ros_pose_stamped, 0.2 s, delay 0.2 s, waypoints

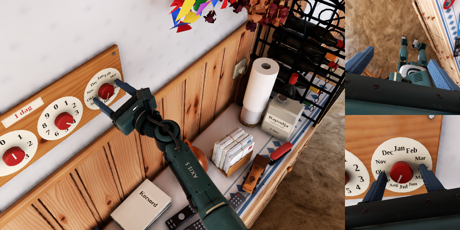R 520 -605 1487, 70 -71 0, -70 -70 14, 66. L 387 229 1435, 0 0 -100, 0 -100 0, 110. Camera 383 -55 2058, -3 -63 -77, -100 6 0
right_pose: {position: {x: 0.5204, y: -0.6045, z: 1.4866}, orientation: {x: 0.671, y: -0.226, z: 0.631, w: 0.316}}
right_gripper: {position: 0.0662}
left_pose: {position: {x: 0.3867, y: 0.2288, z: 1.4351}, orientation: {x: 1.000, y: 0.000, z: 0.000, w: 0.000}}
left_gripper: {position: 0.1100}

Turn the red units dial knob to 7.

right_pose: {position: {x: 0.5129, y: -0.5678, z: 1.4859}, orientation: {x: 0.672, y: -0.225, z: 0.631, w: 0.317}}
left_pose: {position: {x: 0.3864, y: 0.2289, z: 1.4352}, orientation: {x: 1.000, y: 0.000, z: 0.000, w: 0.000}}
